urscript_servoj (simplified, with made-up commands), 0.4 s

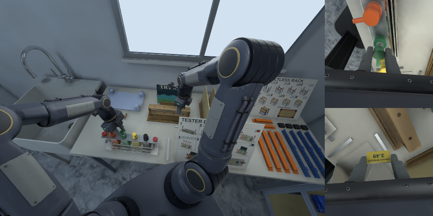R joints -10 20 -29 111 -13 47 -38, 400 -322 208, -1 0 -100, 49 -87 -1, 47. L joints -9 46 14 97 -21 57 80, 426 40 170, -21 -12 -97, 67 -74 -5, 23. Torso joints 592. Base. Head -25 52. Camera 42 -32 799, 56 -26 -79, -42 -91 0
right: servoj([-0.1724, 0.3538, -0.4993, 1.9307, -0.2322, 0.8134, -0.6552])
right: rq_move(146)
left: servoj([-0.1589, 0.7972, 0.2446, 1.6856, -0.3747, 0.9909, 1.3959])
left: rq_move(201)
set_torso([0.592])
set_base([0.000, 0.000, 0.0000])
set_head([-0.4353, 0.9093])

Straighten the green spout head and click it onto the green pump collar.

right: servoj([-0.1714, 0.3557, -0.4990, 1.9303, -0.2315, 0.8118, -0.6557])
right: rq_move(159)
left: servoj([-0.1725, 0.7903, 0.3174, 1.6808, -0.5155, 1.0697, 1.1489])
left: rq_move(221)
set_head([-0.4332, 0.9086])
